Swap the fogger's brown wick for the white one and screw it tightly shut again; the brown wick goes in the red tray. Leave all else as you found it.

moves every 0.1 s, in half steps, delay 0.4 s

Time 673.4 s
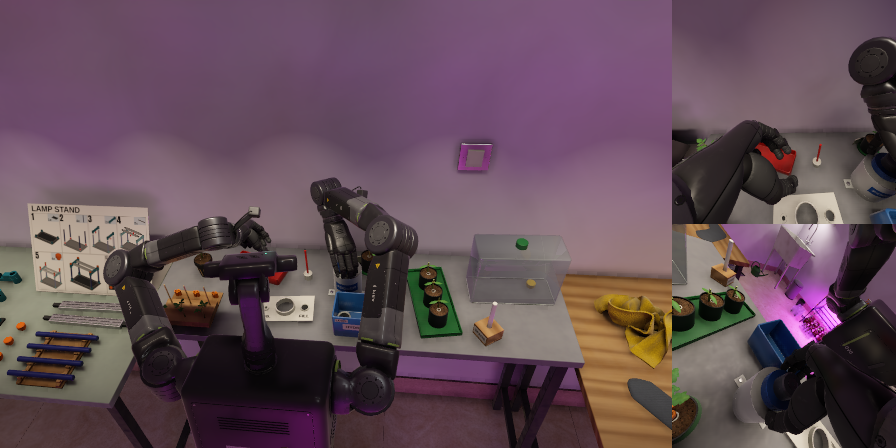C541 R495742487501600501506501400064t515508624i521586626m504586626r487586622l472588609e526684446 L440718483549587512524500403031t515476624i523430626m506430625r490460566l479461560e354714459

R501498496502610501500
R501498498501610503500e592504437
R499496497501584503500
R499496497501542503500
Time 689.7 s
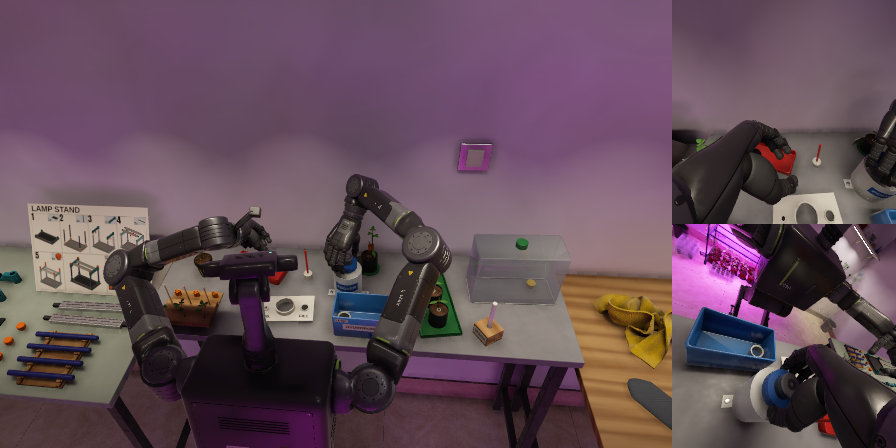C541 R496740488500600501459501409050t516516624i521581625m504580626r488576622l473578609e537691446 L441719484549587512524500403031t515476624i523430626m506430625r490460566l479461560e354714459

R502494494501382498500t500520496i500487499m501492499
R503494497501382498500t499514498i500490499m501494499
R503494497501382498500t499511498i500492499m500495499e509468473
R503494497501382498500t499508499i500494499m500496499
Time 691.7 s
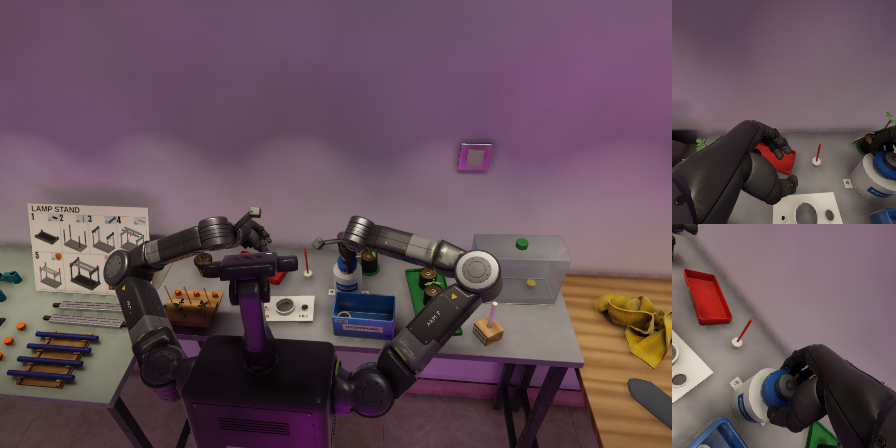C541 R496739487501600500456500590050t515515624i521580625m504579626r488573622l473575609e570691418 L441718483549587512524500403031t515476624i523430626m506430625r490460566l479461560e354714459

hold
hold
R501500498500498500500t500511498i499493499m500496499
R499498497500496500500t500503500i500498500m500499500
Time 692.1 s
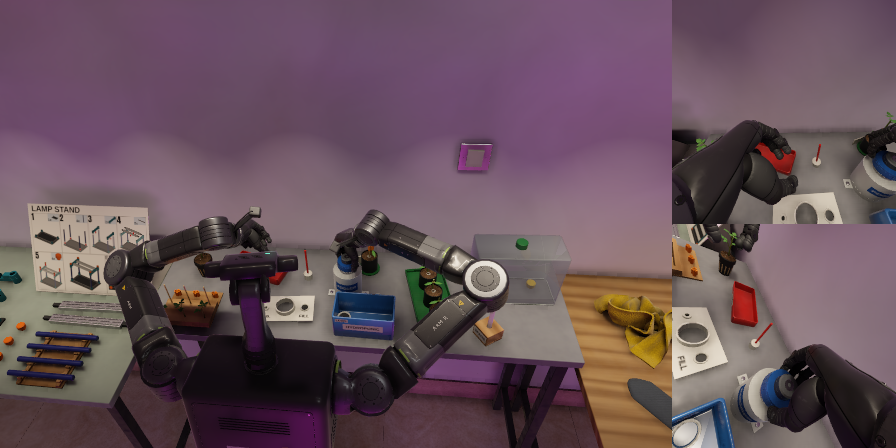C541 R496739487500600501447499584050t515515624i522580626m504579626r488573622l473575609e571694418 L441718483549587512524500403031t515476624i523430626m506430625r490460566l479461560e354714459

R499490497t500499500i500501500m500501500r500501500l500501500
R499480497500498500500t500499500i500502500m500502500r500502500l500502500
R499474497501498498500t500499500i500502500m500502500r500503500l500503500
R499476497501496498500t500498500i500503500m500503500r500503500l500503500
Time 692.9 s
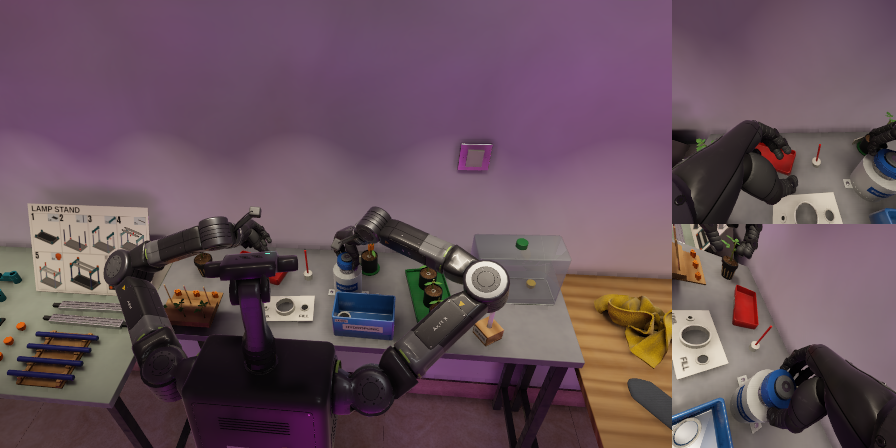C541 R496736487500600500444500583054t515513624i522583626m504581626r488576622l473577609e571693418 L441718483549587512524500403031t515476624i523430626m506430625r490460566l479461560e354714459

Rt500501500
Rt500506500i500495500m500494499r500495500l500496500
Rl500496500
Rt500505500i500495500m500494500r500495500l500496500
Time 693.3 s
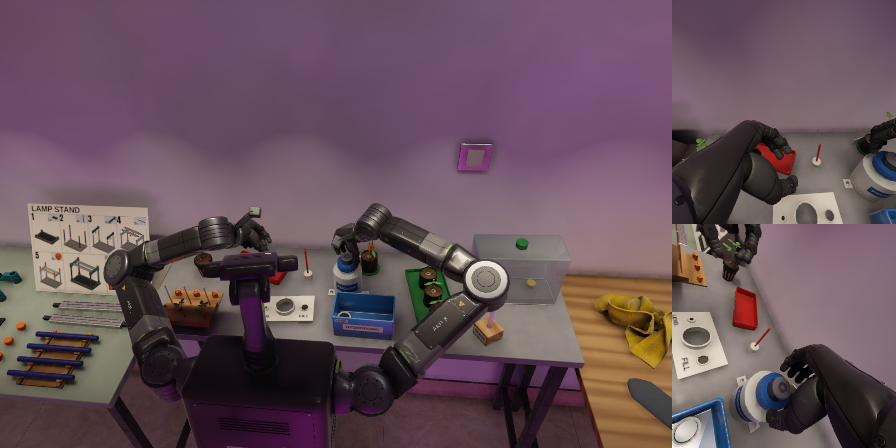C541 R496735487500600500444500583058t515510624i521584626m504583626r488582622l473583609e571693418 L441718484549587512524500403031t515476624i523430626m506430625r490460566l479461560e354714459

Rt500504500i500495500m500495500r500495500l500496500
Rt500504500i500495500m500495500r500494500
Rt500504500i500494500m500495500r500494500l500496500
Rt500504500i500494500m500495500r500494500l500496500
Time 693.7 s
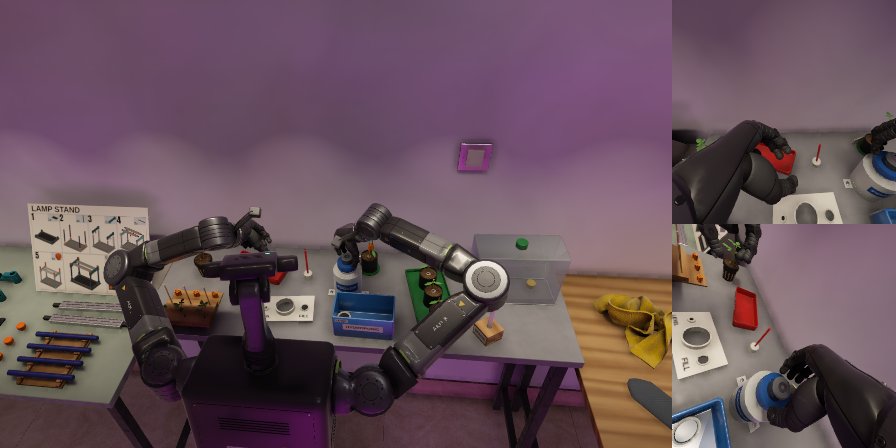C541 R496735487500600500444500583048t515515624i521579626m504577625r488578622l473581609e571693418 L441718483549587512524500403031t515476624i523430626m506430625r490460566l479461560e354714459

Rt500504500i500494500m500495500r500494500l500496500
Rt500504500i500494500m500495500r500494500l500496500
Rt500504500i500499500m500495500r500494500l500496500
R499498497t500505500m500495500r500494500l500496500
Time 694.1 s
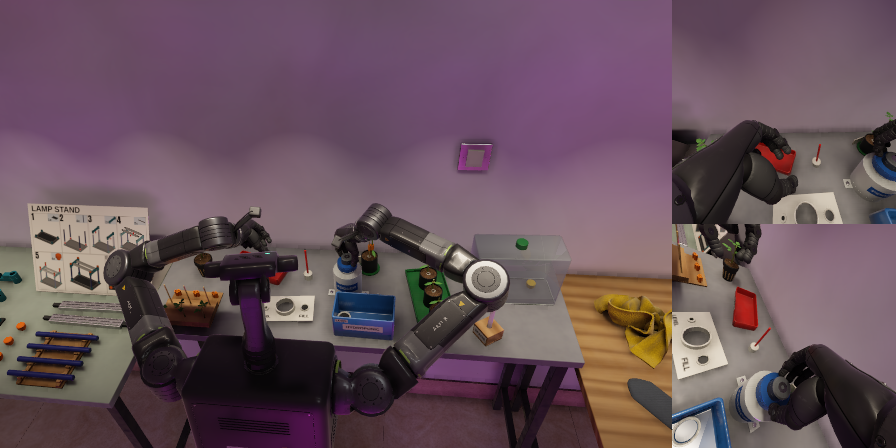C541 R496735487500600500444500583037t515520624i521572626m504571625r488571622l472576609e571693418 L441718483549587512524500403031t515476624i523430626m506430625r490460566l479461560e354714459

Rt500500499m500495500r500494500l500495500
Rt500507498i500493498m500498499r500497499l500493500
Rt501515496i500489497m500497498
Rt501516497
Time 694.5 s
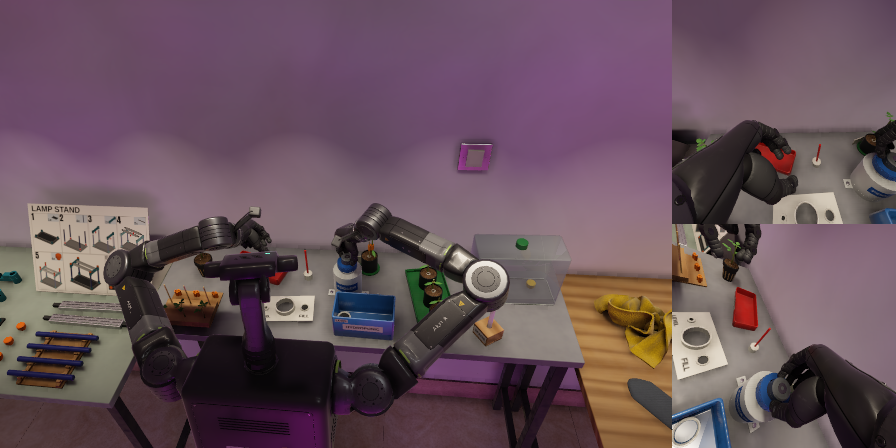C541 R496735487500600500444500583029t515523625i521570626m504566626r488564622l472571610e571693418 L441718484549587512524500403031t515476624i523430626m506430625r490460566l479461560e354714459

Rm501496499
R499494497500498500500i499491498m501496498
R498488499500492500500
R498486499500488500500m500495498
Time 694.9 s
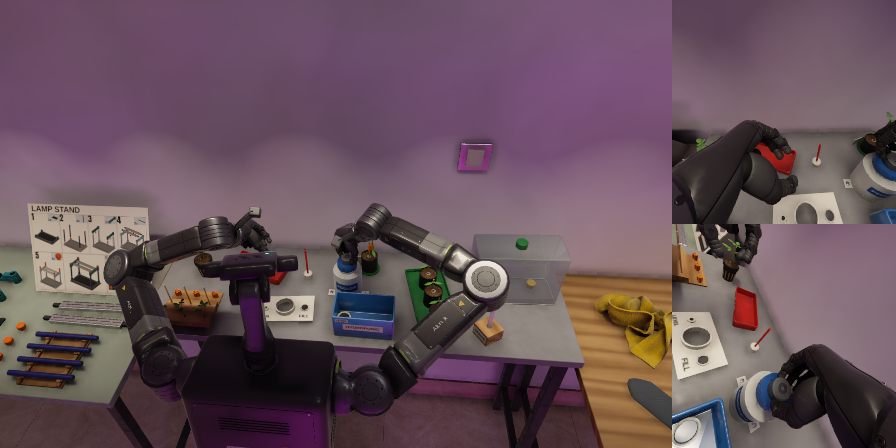C541 R496735487500600500444500583027t515525624i522568625m504566625r488560621l472564610e571693418 L441718484549587512524500403031t515476624i523430626m506430625r490460566l479461560e354714459

R498486499500488500500
R499490497500490500500
R499492497500492500500t502515496i499490498
R499492497500492500500
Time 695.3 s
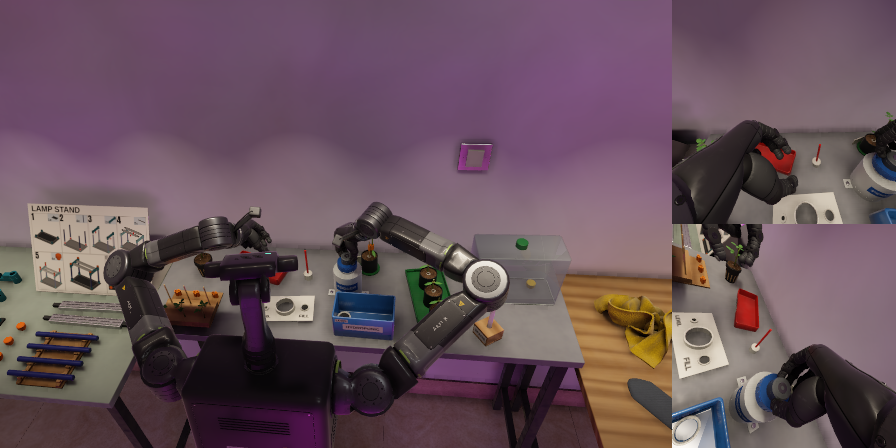C541 R496734487500600500440500580027t515525624i521568625m504566625r488561621l472564609e571693418 L441718483549587512524500403031t515476624i523430626m506430625r490460566l479461560e354714459

R499490497500492500500t502517495i499488497m500494498
R499480497t502519494i500486496m500493497
R501464498
R501444496503500499500t502520494i499485496m501492498r500499500l500498500 L511500497e506490502
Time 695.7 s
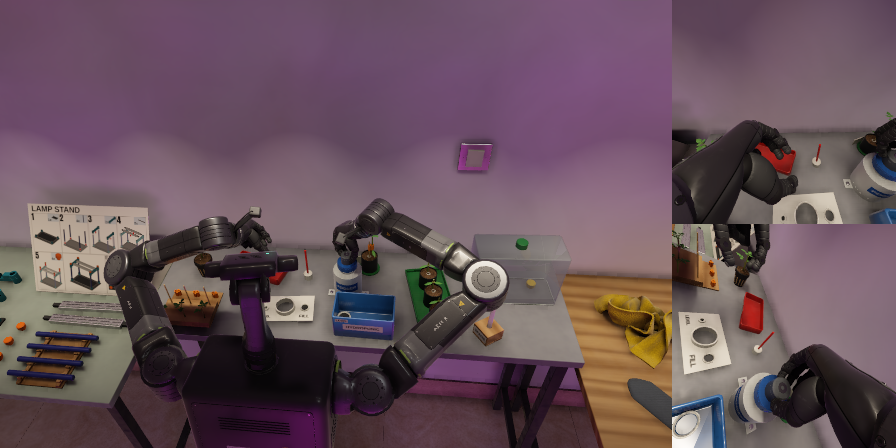C541 R496733487500600500435500576027t515526624i521569626m504566625r488561621l472564609e571694419 L441718484549587512524500403031t515476624i523430626m506430625r490460566l479461560e354714459

R504436495503502499500e492474493 L536506499e520476509
R518436489506508500500e501476477 L564510504e548472520
R540448481515516501500 L589512506
R559468473521522500500 L602516504
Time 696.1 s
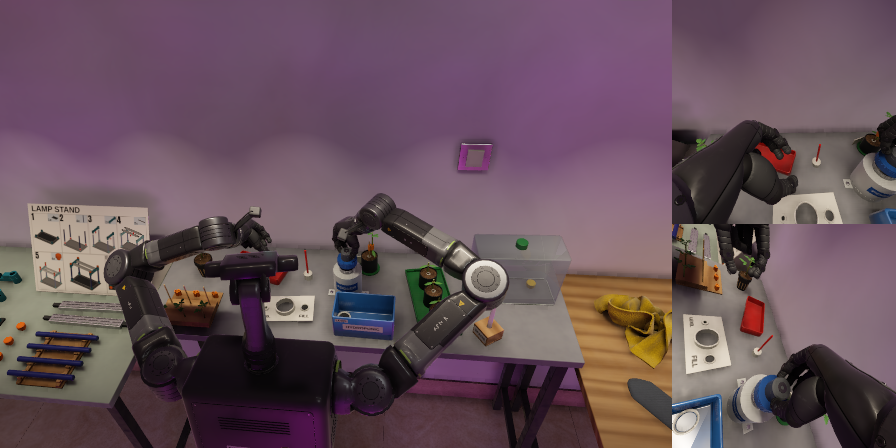C541 R496727487500600500433500575026t515526624i522568626m504566625r488560621l472563609e570693419 L441718483549587512524500403031t515476624i523430626m506430625r490460566l479461560e354713459

R565486469525526500500 L608516504
R565494469525528500500 L608518504
R563498468525528500500 L606518503
R562498470525528500500 L604516504e597486511
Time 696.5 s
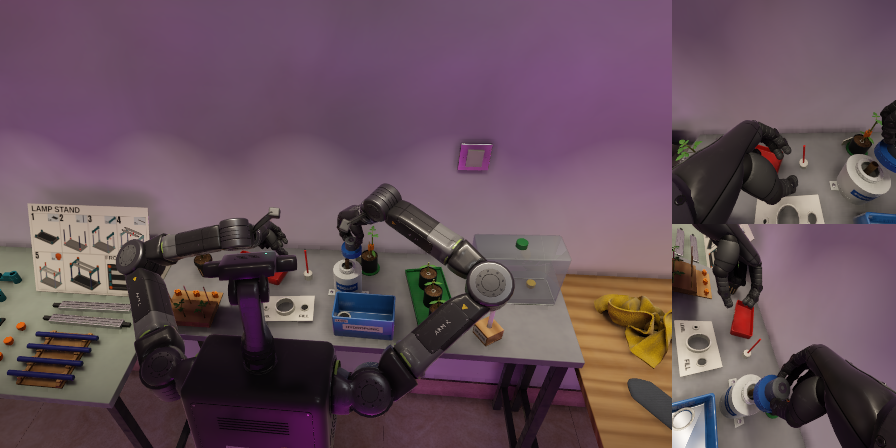C541 R503716485500600509441493580026t516526624i521568626m504565625r488560621l472562609e574691411 L457721485548587512524499403031t515476624i523430626m506430625r490460566l479461560e368709465

R561498467525528500500 L601516506e589466499
R560498469523528499500 L589512504503500499500e573466494
R560498469523528499500 L571512502e566488496
R553498473521524499500 L546506502e547502498
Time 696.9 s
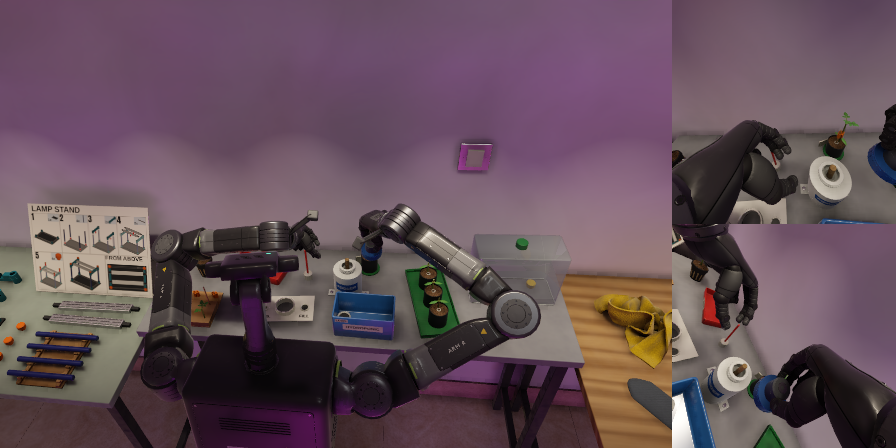C541 R517716480503596527458477588026t516526624i521568626m504565625r488560621l472562609e582698397 L480725486548587512524499403031t515476624i523430626m506430625r490460566l479461560e388707470

R541498478517520499500 L518502502e521500499
R526498485511514499500 Le507496498
R511498493
Rt500521494i500486496
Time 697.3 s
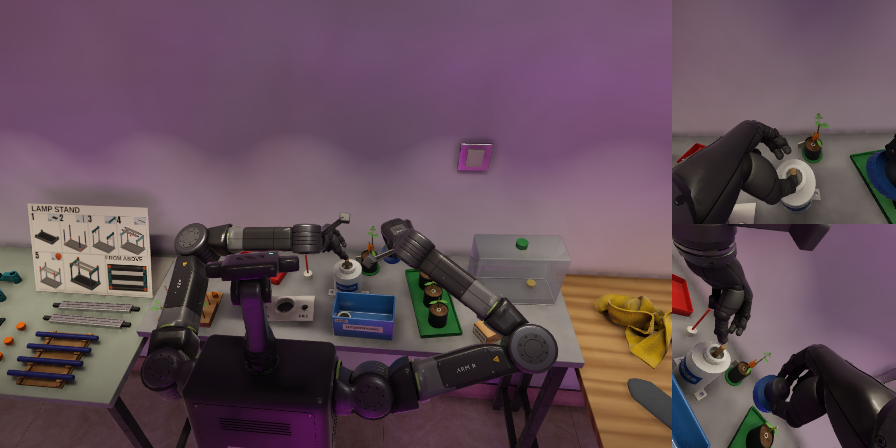C541 R529716474510591541475462589026t516526624i521568626m504565625r488560621l472562609e587709385 L495728487548587512524500403031t515476624i523430626m506430625r490460566l479461560e402704469

L499498497
hold
hold
hold
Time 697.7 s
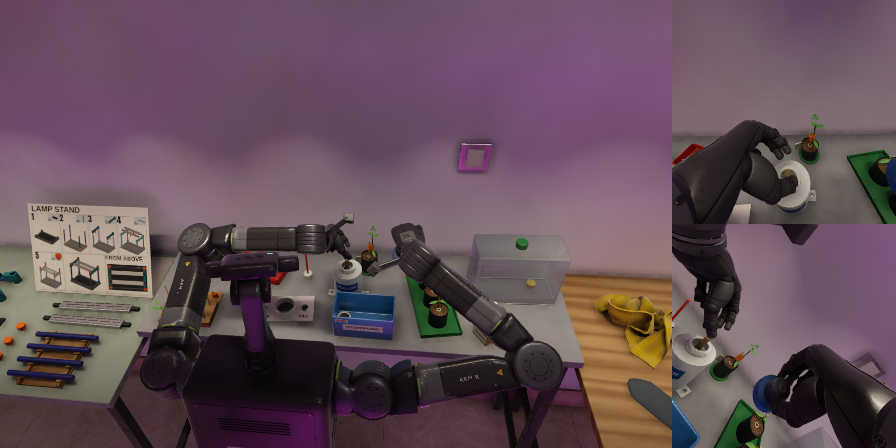C541 R533716473512588545480458588026t516526624i521568626m504565626r488560621l472562609e588712382 L495728487549587512524500403031t515476624i523430626m506430625r490460566l479461560e402703469

R494496498 L494496498
hold
Rt503521494
hold
hold
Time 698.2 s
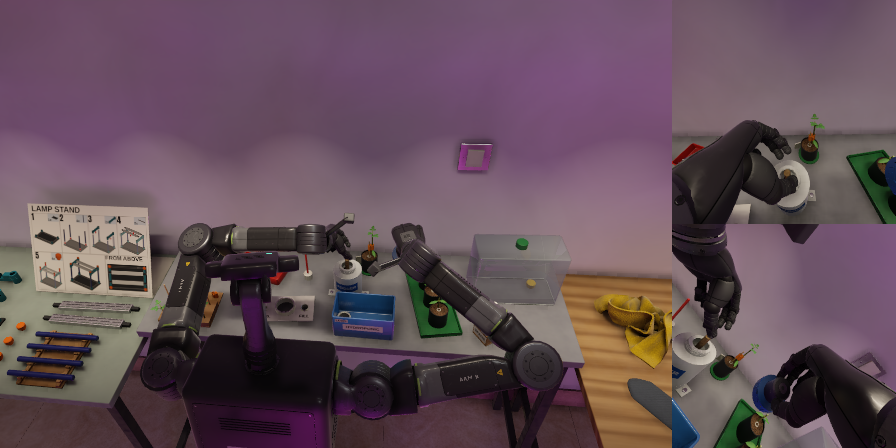C541 R533716473512589545480458589026t514526624i522568626m504566626r488560621l472562609e588712382 L496728487549587512524500403031t515476624i523430626m506430625r490460566l479461560e402703469

hold
L497512497t500499501i500501500
L496524499
L498534499t500499500
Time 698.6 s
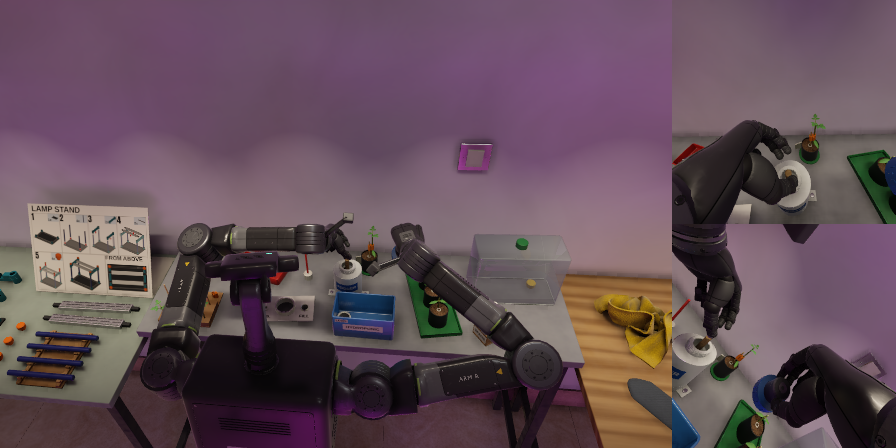C541 R533716473513589545480458589026t515526624i522568626m504566626r488560621l472562609e588711382 L495728487549587512524500403031t515476624i523430626m506430625r490460566l479461560e402703469

L498532499
L497532497
L497526497
L497516497
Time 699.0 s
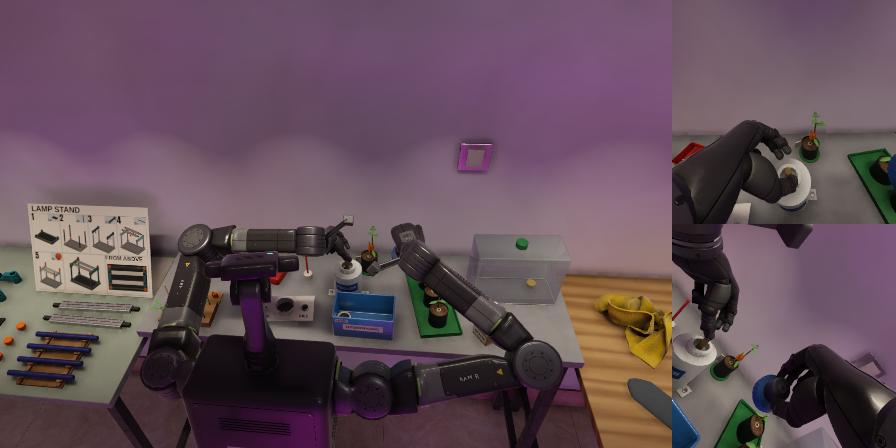C541 R533716473512589545480458589026t515526624i522568626m504566626r488560621l472562609e588711382 L495731487548587512524500403030t515476625i523431626m506430625r490460566l479461560e401706470

hold
hold
hold
Lt500496500i500506500m500504500
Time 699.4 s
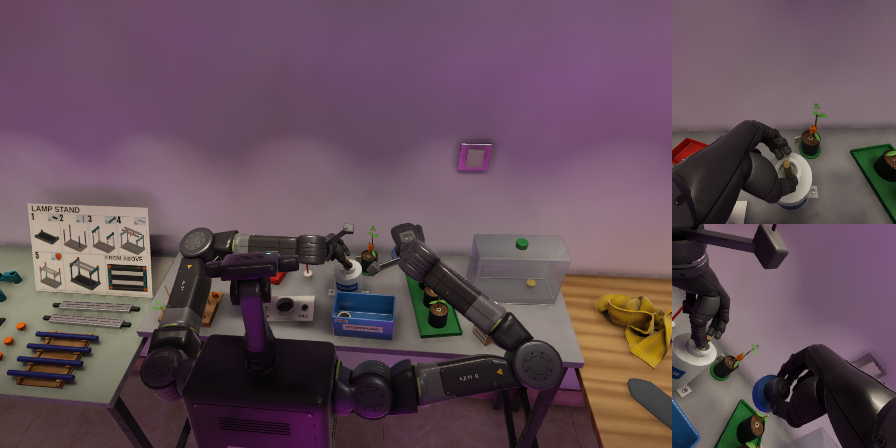C541 R533716473512589545480458589026t515526624i522568626m504566626r488560621l472562609e588712382 L495738487549587512524500403030t515475624i523431626m506430625r490460566l479461560e401709470

hold
L498498499t500496500i500506500m500504500
Lt500496500i500506499m500504500
Rt503520494m500492496 Lt500496500i500506500m500504500
Lt500496500i500505500m500504500
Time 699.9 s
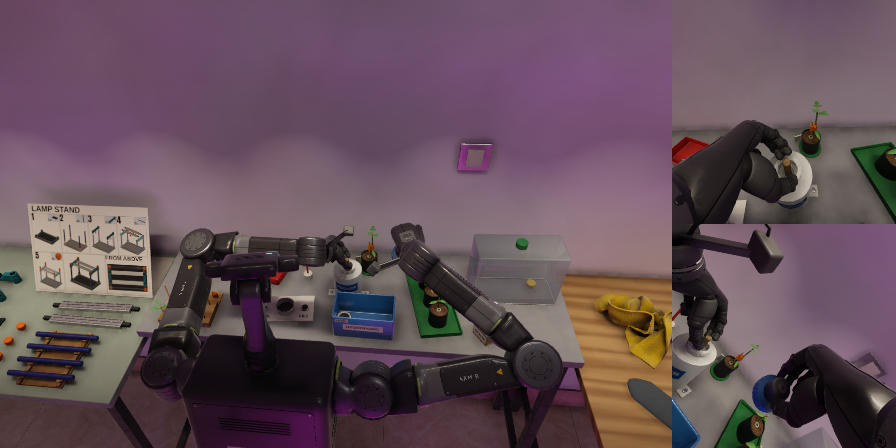C541 R533716473512589545480458589026t515526624i522568626m504566626r488560621l472562609e588712382 L495738487549587512524500403023t515473624i523435626m506433625r490460566l479461560e401709470

Lt500496500i500505500m500504500
Lt500496500i500506500m500504500
Lt500496500i500505500m500504500
Lt500496500i500505500m500504500
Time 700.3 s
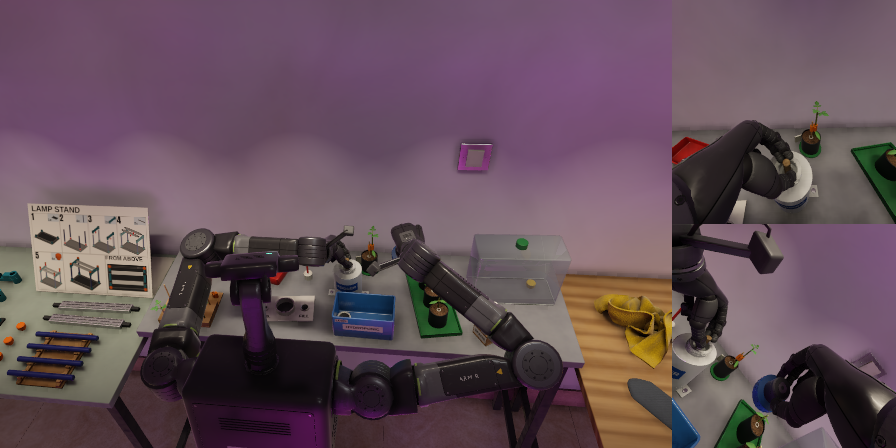C541 R533716473512589545480458589026t516525624i522568626m504565625r488560621l472562609e588712382 L495738487549587512524500403012t515468624i524442626m506438625r490460566l479461560e401709470

Lt500499500i500502499m500500501
Lt500495498i499504498m500502499r500500499l500500499
Lt501490496i498505497m500504497r500500497l500500497
Lt501487496i498506498m500506497l501500497
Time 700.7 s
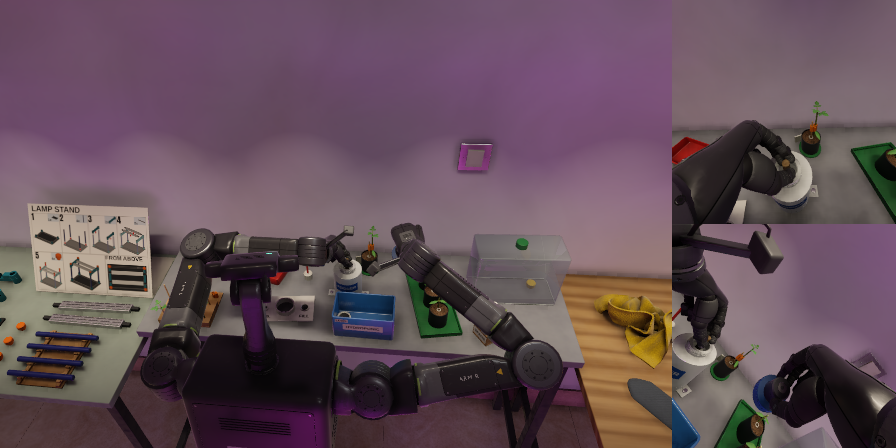C541 R533716473512589545480458589026t516525624i522568626m504565625r488560621l472562609e588711382 L495738487549587512524500403006t515465625i524447626m506442625r490460566l479461560e401709470

L497488497t501488496r500500497
L497470497i499506498r500500497l501499497
L496450499
L496434499r500500497
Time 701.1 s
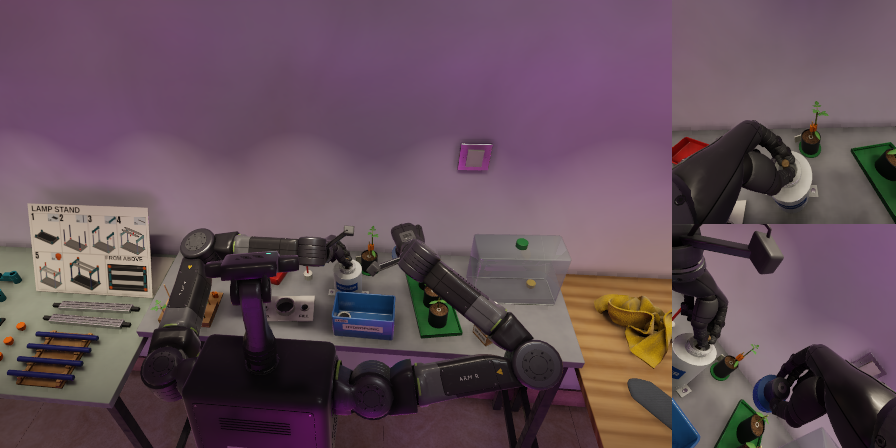C541 R533716473512589545480458589026t516525624i522568626m504565625r488560621l472562609e588712382 L495738487548587512524500403003t515463624i523448625m507442625r490460564l479461558e401709470

L499422497m499506497r500500497l500500498e506454487
Rt501521494m501493498 L499420497
R497498497502500501500 L499418497r500499497l500500498
L498420499
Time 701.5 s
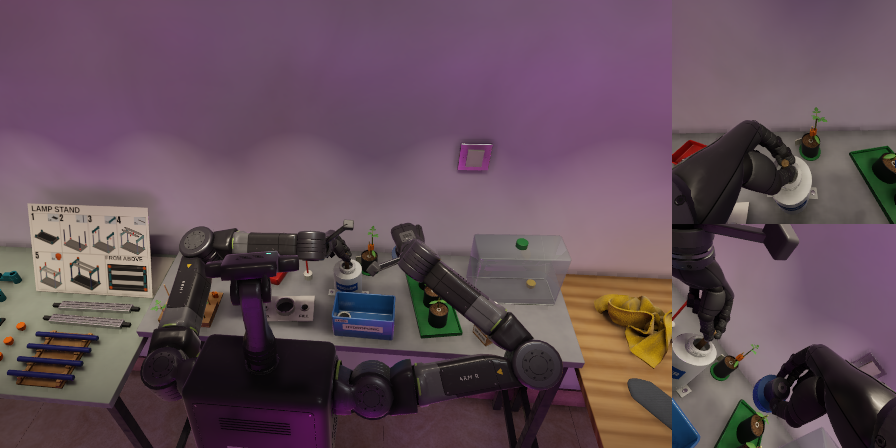C541 R533716473512589545480458589026t516525624i522568626m504565625r488560621l472562609e588711382 L495730487549587512524500403003t515463624i524449625m507442625r490460561l479460555e402705469

L498418499e509452480
R498496499 L496410499i499503499r499499499l500499499e505434470
L482416505500504506500t499491497i499503499r499499499e495438471
L457436516501510515500e479458481
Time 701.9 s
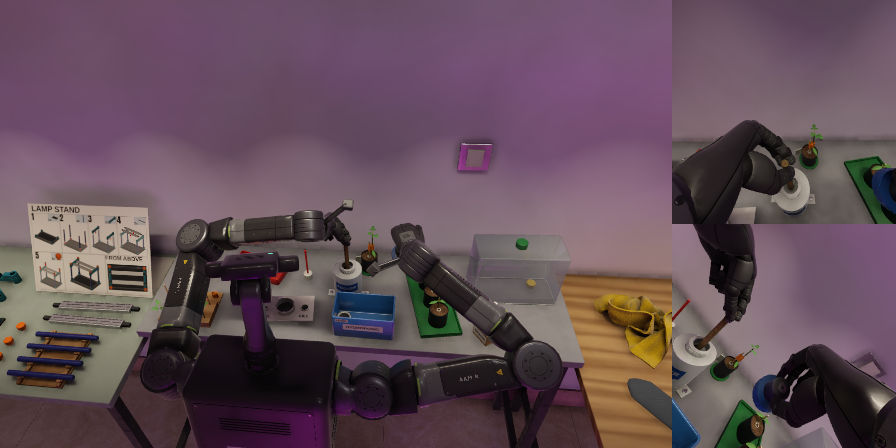C541 R533716473512588545480457588026t516526624i522568626m504565625r488560621l472562609e588712382 L495712487548587512524500403001t516462624i524450625m506442625r491459557l479460552e403697467

L434470529503516524500
L419498537503520528500m500507497r500499499l500499499
L414514539502522532500
L412520537502522532500
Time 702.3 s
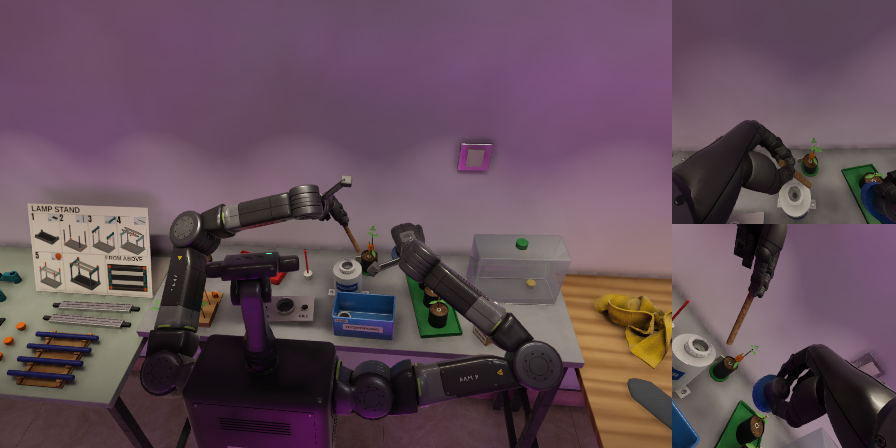C541 R533716473512588546480457588026t516526624i522568626m504565625r488560621l472562609e588712382 L492699489544589511521501402000t516461623i523451624m506442625r490458557l478459552e402685462

L416520534504522533500
L416522534504524533500e446512499
L415526535504524533500e446512497
L412532537502522534500e448516498
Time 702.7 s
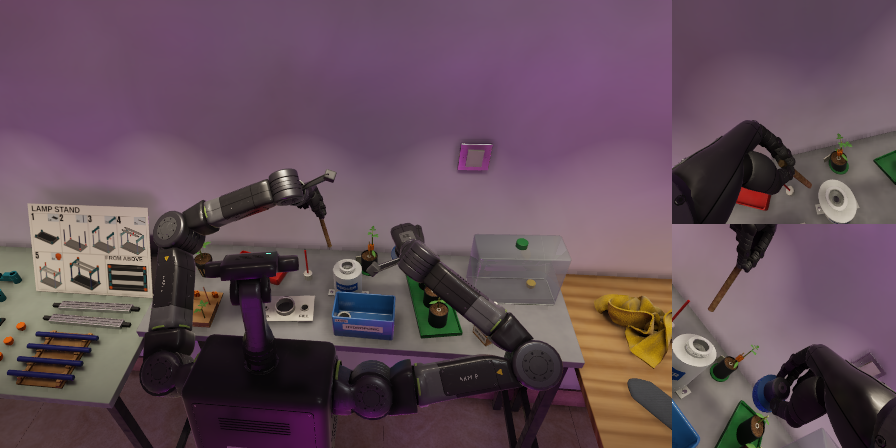C541 R533716473512588545480457588026t516526624i522568626m504565625r488560621l472562609e588712382 L472701497523597507504506400000t516461623i523452624m506442625r490457556l478458551e391687462

L415540535502522534500e446522497
L415552535502522532500e446526497
L418564532503522530500
L422574532503520528500
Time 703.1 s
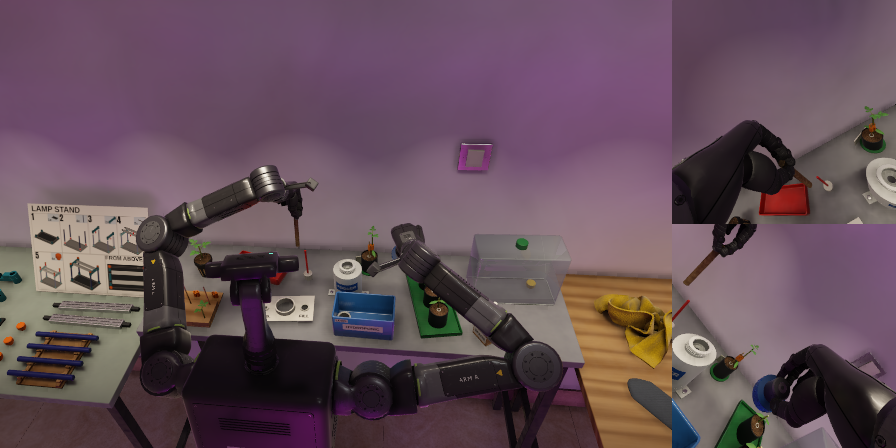C541 R533716473512588545480457588026t516526624i522568626m504565625r488560621l472562609e588712382 L457706504504600507488507401000t516461623i523452624m506442625r490457556l478458551e379690462

L430582528504518527500
L439586524503516524500
L448580519501514521500
L458564514501512517500
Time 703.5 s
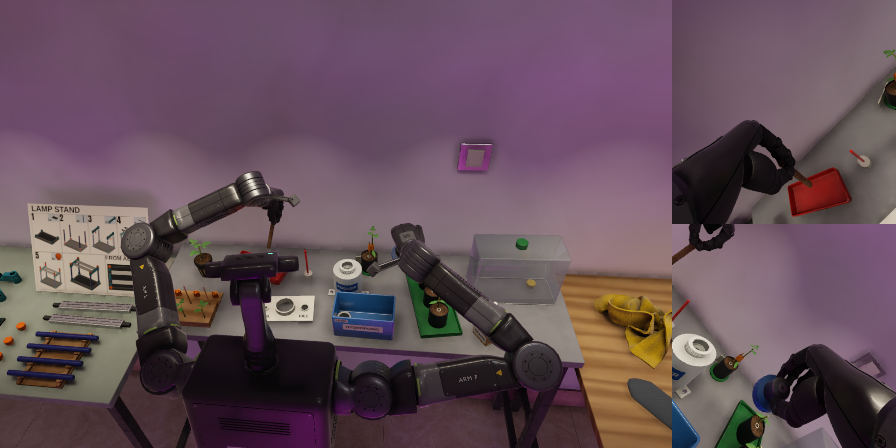C541 R533716473512588545480457588026t516526624i522568626m504565625r488560621l472562609e588712382 L440719511484598509472504404000t516461623i523452624m506441625r490457556l478458551e368697462

L470542509501508511500
hold
Lt498492498
hold
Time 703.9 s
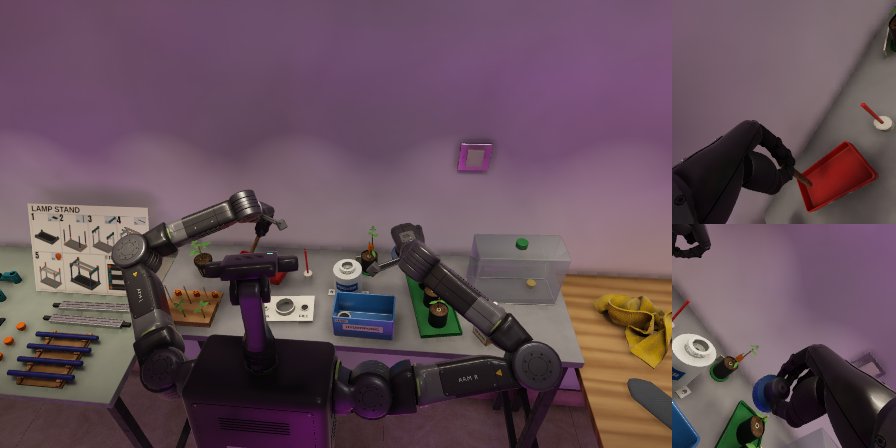C541 R533716473512588545480457588026t516526624i522568626m504565625r488560621l472562609e588712382 L429735515470595513462500408000t516461623i523452624m506441625r490457556l478458551e361705461

hold
Lt499491497i499503499m499508497
hold
L489494503
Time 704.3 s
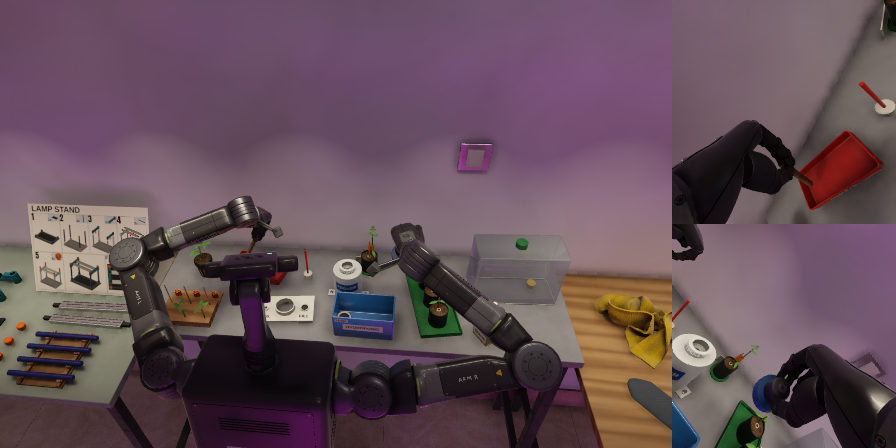C541 R533716473512588545480457588026t516526624i522568626m504565625r488560621l472562609e588712382 L427737516468594513461500408000t515462624i523452624m506441625r490457556l478458551e359706461

L472484508501498498500
L465494510
L475520507
L492544499
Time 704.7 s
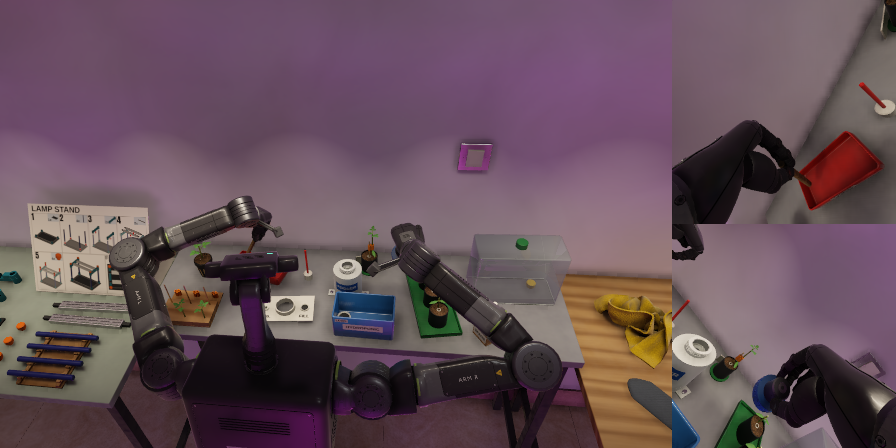C541 R533716473512588545480457588026t516526624i522568626m504565625r488560621l472562609e588712382 L427737516468594513461500408000t515462624i523452624m505442625r490457556l478458551e359706461

L504548495
L516542488499500497500
L527534481498500493500
L535530478497500491500
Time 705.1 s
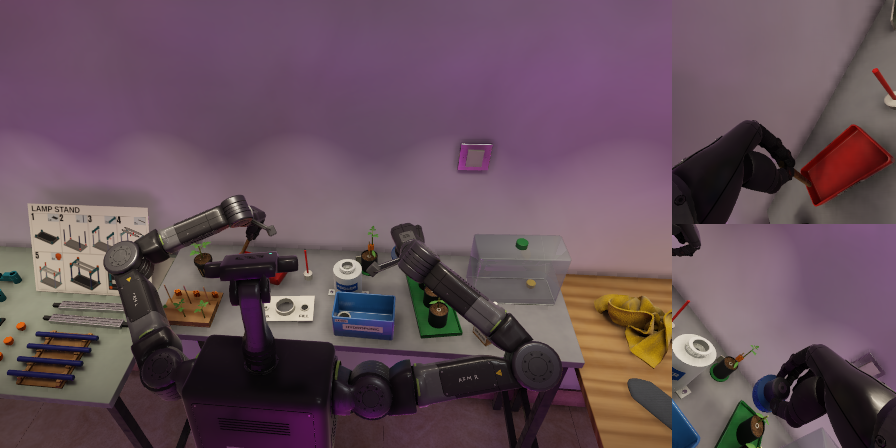C541 R533716473512588545480457588026t516526624i522568626m504565625r488560621l472562609e588712382 L422740518469594513461500408000t515462624i523452624m505442625r490457556l478458551e356709459

L535530478497500491500
L530534478497500491500t500489496m500508496
L528538480495500490500
L525542483495500490500t503491497i499504499m500501500
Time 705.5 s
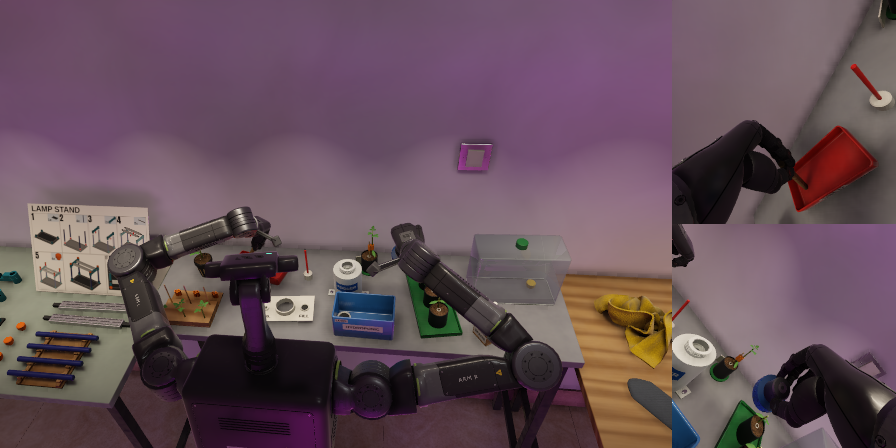C541 R533716473512588545480457588026t516526624i522568626m504565625r488560621l472562609e588712382 L427748515472595512461500408000t515462624i523452624m505442625r490457556l478458551e357713461

L522542484497500491500t502502501i501498501m501496503r500502510l501503509
L514536488498500493500t501499501m501499503e501516503
Lt501499501m501501502
L499502496t501497501m500503501r500500503
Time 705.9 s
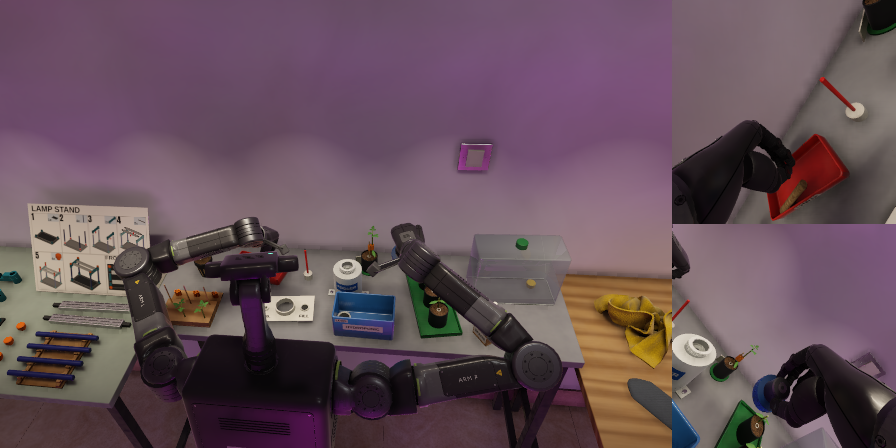C541 R533716473512588545480457588026t516526624i522568626m504565625r488560621l472562609e588712382 L434756511479597509461500408000t514458623i523451625m505448622r490457556l478458551e359717463

Lt501498499i499502499m500501499
Lt502492497i499504498m499504498r500500498l500500498
Lt501495498i499503499m500502499r500500497l501500497
Lt501496499r500500497
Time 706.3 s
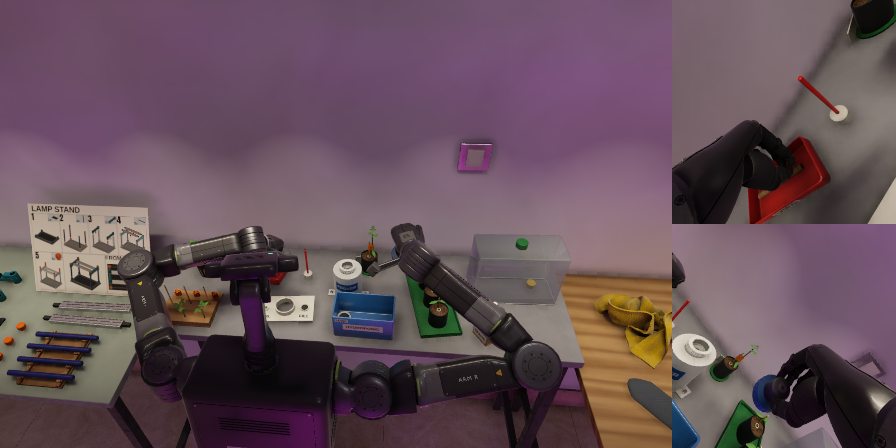C541 R533716473512588545480457588026t516526624i522568626m504565625r488560621l472562609e588712382 L436761510481598508461500408000t514459624i524449626m507447625r490459566l479461560e359719463

Lr500500497l500500497
L499488497t501498499i500501499m500500499l500500499
L499468497t501505500i501493501m500494500r500500501l500500501
L499444497t501514501i502485501m500486501l500500503
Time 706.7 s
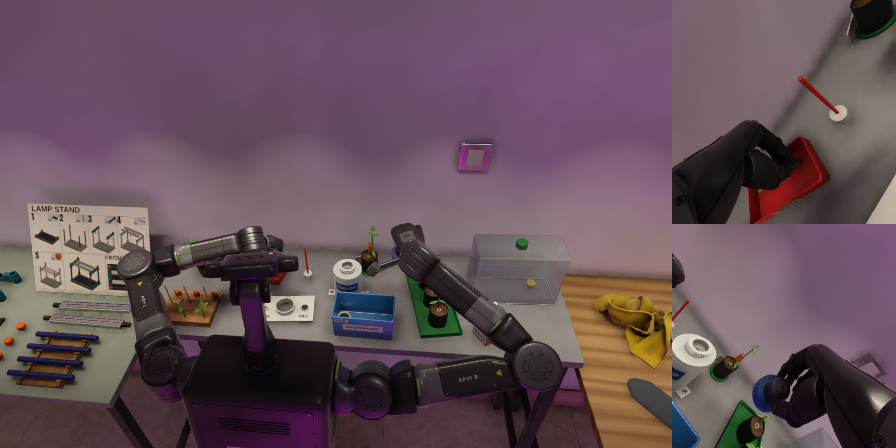C541 R533716473512588545480457588026t516526624i522568626m504565625r488560621l472562609e588712382 L436761510481598508461500408000t514458624i523450625m506448625r490460563l479461557e359719463

L499424497t500517501i501485501m500484501r500500504
L506414494499498496500i499487499r500500502
L518410485499494491500r500500502l500500501e518458502
L534420473499488485500e524460504
L550432462499482479500e530464505
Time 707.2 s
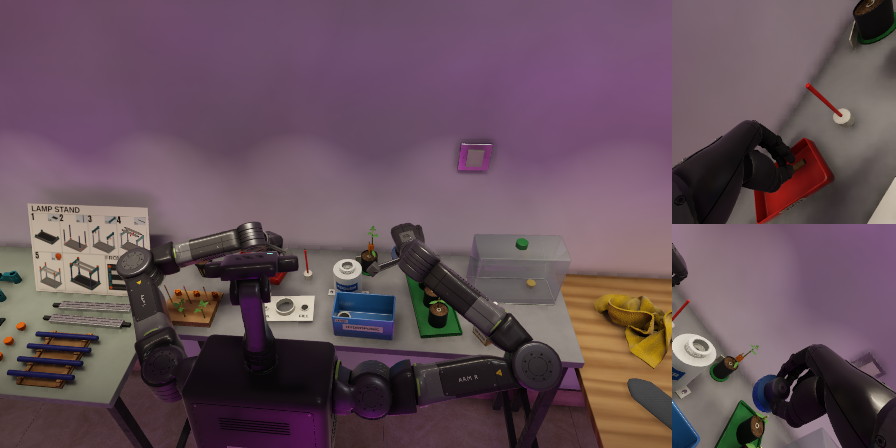C541 R533716473512588545480457588026t516526624i522568626m504565625r488560621l472562609e588712382 L436754510482598508461500408011t515466624i525441626m507439625r490460563l479461558e359715463

L562448451498480474500
L566462446497478472500
L565470448495476469500
L567472448495476469500
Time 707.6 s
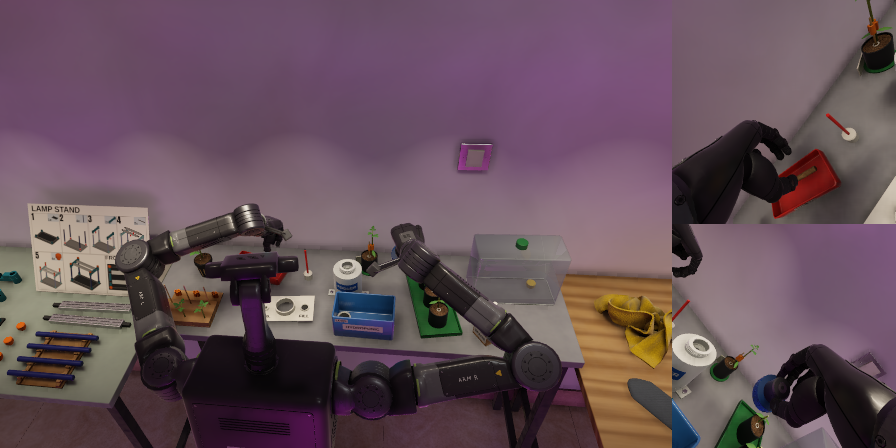C541 R533716473512588545480457588026t516526624i522568626m504565625r488560621l472562609e588713382 L441737506489599507467502406029t515475625i523431625m506431626r490460566l478461559e364707463

L567472448497478470500
L566476446497478470500
Rt501520495i498485496m500492497 L568480446497476470500e552486508
L568488446495476469500e556490508
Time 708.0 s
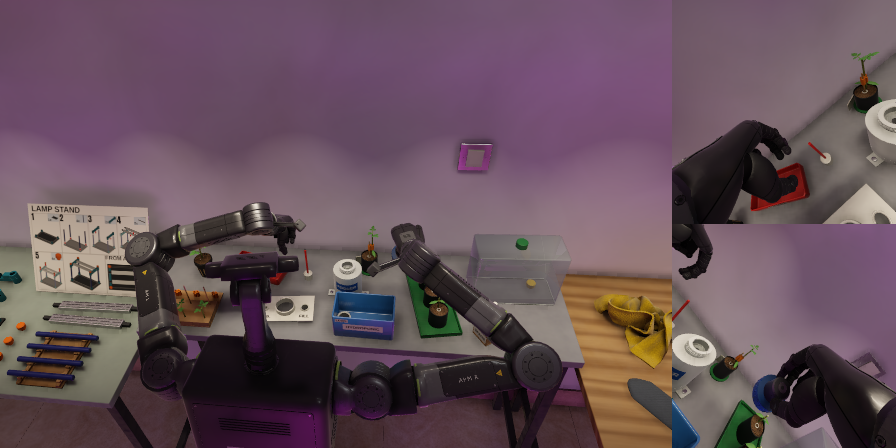C541 R533716473512588545480457588026t516526624i522568626m504565625r488560621l472562609e588712382 L456730496508600504483505402030t515476625i523431625m506431626r490460566l478461559e372705466

L566494446495478469500e556496508
L563502447497478470500e557496506
L557508455498480474500e551484500
L548508463497484478500e544478495
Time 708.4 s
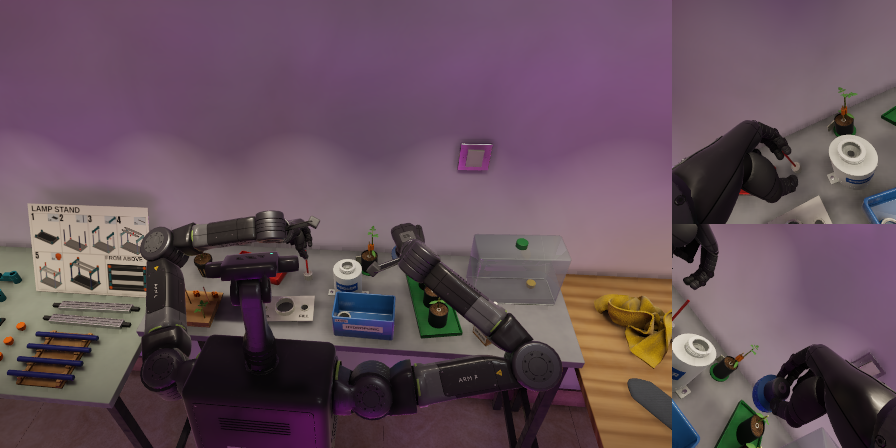C541 R533716473512588545480457588026t515525624i521568626m504565625r488560621l472562609e588712382 L471726486528596505500505400030t515476625i523431625m506431626r490460566l478461559e383702468

L532506473499488485500e528484497
L513502485499494491500
hold
hold
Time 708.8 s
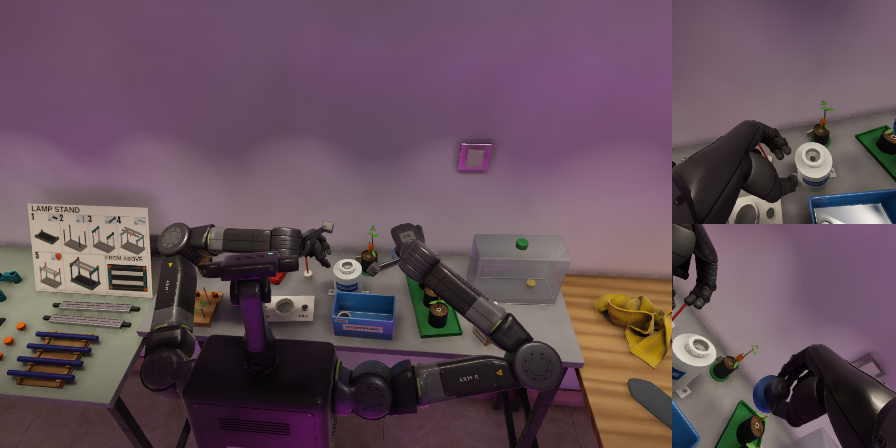C541 R533716473512588545480457588026t515525624i520567626m504565625r488560621l472562609e588712382 L484726476545589509516502401030t515476625i523431625m506431626r490460566l478461559e393700468

hold
hold
hold
B499496500
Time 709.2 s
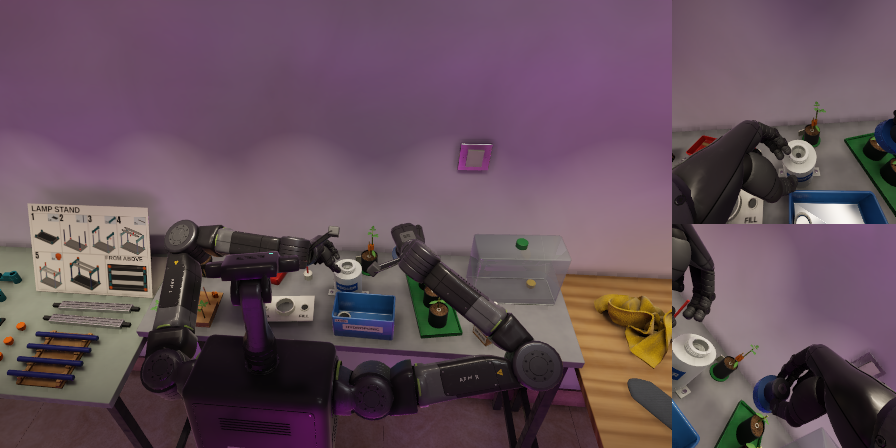C541 R533716473512588545480457588026t515525624i520567626m504565625r488560621l472562609e588712382 L488727474549586510520500402030t515476625i523431625m506431626r490460566l478461559e395699468

B498490500
B496481500
B495473500
B494466500
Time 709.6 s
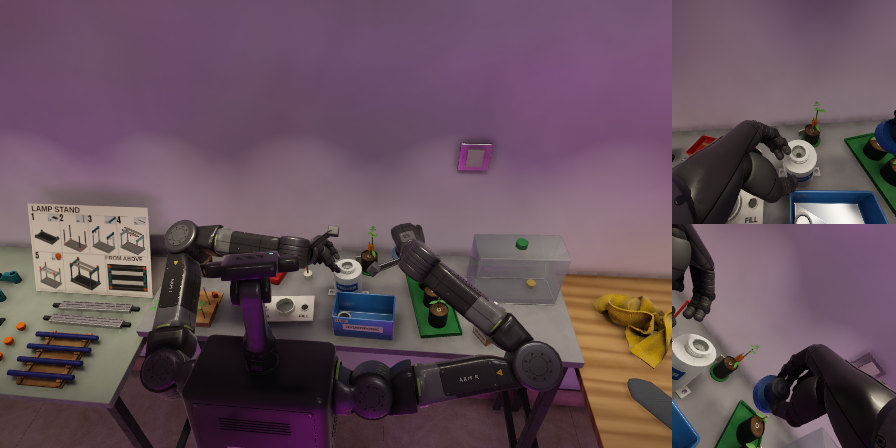C541 R533716473512588545480457588026t515525624i520567626m504565625r488560621l472562609e588712382 L488727474550586510519500402030t515476625i523431625m506431626r490460566l478461559e395699468

B492459501
B490453501
B490448501
B489444500
